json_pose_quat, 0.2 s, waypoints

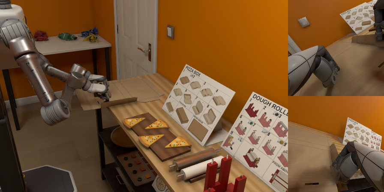R 503 -141 46, 35 12 -93, 86 -44 27, 0, tips 23 48 87, 19 51 134, 6 47 80, -11 43 71. L 549 31 14, 30 -26 -92, -91 22 -36, 0, tips 23 -48 86, 19 -51 134, 7 -47 80, -11 -43 71. Base. Camera 82 -1601 810, 38 81 -44, 91 -42 0
{"right": {"position": [0.503, -0.141, 0.046], "rotation": [0.045, 0.828, 0.529, 0.180], "gripper": 0.000, "thumb": [0.023, 0.048, 0.087], "index": [0.019, 0.051, 0.134], "middle": [0.006, 0.047, 0.080], "ring": [-0.011, 0.043, 0.071]}, "left": {"position": [0.549, 0.031, 0.014], "rotation": [0.040, -0.591, 0.781, -0.198], "gripper": 0.000, "thumb": [0.023, -0.048, 0.086], "index": [0.019, -0.051, 0.134], "middle": [0.007, -0.047, 0.080], "ring": [-0.011, -0.043, 0.071]}, "base": [0.000, 0.000, 0.000]}

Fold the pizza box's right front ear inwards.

{"right": {"position": [0.506, -0.145, 0.045], "rotation": [0.045, 0.828, 0.530, 0.181], "thumb": [0.022, 0.048, 0.087], "index": [0.018, 0.052, 0.135], "middle": [0.007, 0.047, 0.080]}, "left": {"position": [0.548, 0.031, 0.007], "rotation": [0.038, -0.592, 0.781, -0.193], "thumb": [0.023, -0.048, 0.087], "index": [0.019, -0.049, 0.134]}, "base": [0.000, 0.000, 0.001]}
